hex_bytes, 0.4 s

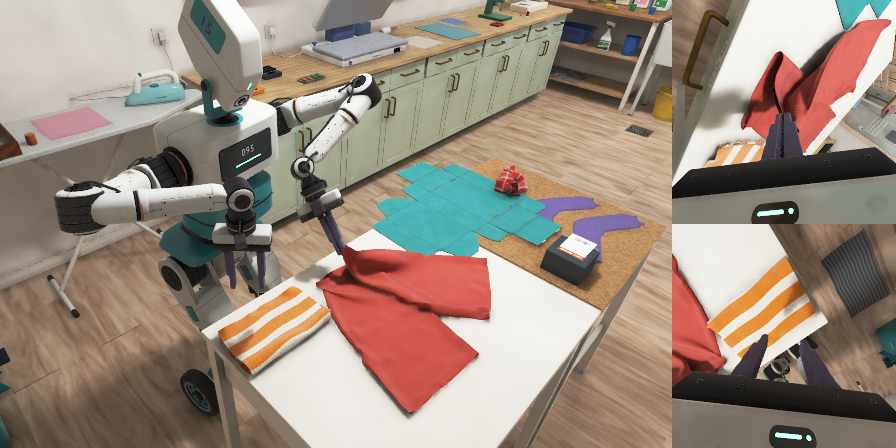R -193 805 853, 0 100 0, -100 0 0, 59. L 43 853 1048, 45 77 -46, 87 -49 4, 2. Base. Camera 1099, 2 59 81, 100 -3 0

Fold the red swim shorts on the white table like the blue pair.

8078007FB7FD7F9AF58A97B771D88A85481BAF3FA4800800800
